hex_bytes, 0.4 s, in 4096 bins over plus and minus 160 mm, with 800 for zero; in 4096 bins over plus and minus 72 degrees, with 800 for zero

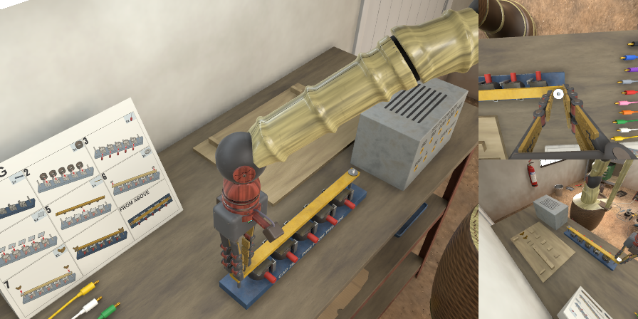R 2 786 561, 0 100 0, -70 -1 -71, 21. Base. Camera 1740, 0 67 74, 100 0 0

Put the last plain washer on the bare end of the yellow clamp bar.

7F9800870800800800E1E800800800
